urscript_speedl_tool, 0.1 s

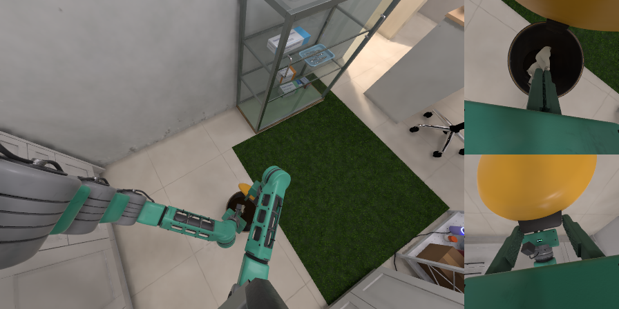R 104 781 48, -23 93 -30, 79 0 -62, 74. L 43 918 15, 29 88 37, 78 1 -63, 2. Base. Camera 1376, 0 93 36, 100 0 0

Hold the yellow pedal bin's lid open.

speedl(in_tool([0.000, 0.000, 0.000, 0.00, 0.00, 0.00]), a=5) # right
rq_move(108) # right
speedl(in_tool([-0.052, 0.017, 0.154, -0.03, -0.17, -0.08]), a=5) # left
rq_move(255) # left
set_base([0.000, 0.000, 0.00])
